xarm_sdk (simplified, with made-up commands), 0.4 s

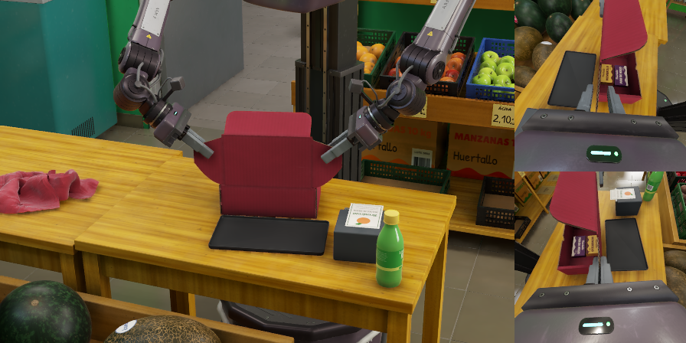R 519 161 158, -45 62 -65, 81 59 -1, 2. L 363 375 160, 44 -63 -64, -82 -58 0, 26. Camera 1701 1429 909, -66 -62 -42, -68 73 -2
right.set_servo_cartesian([518.7, 160.9, 158.2, -179.6, -49.8, 125.6])
right.set_gripper_position(14)
left.set_servo_cartesian([362.9, 375.5, 159.6, 179.6, -50.1, -54.5])
left.set_gripper_position(201)

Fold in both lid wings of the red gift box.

right.set_servo_cartesian([518.6, 161.1, 158.2, -179.5, -50.1, 125.6])
right.set_gripper_position(0)
left.set_servo_cartesian([361.9, 375.8, 159.8, 179.7, -50.0, -54.5])
left.set_gripper_position(2)
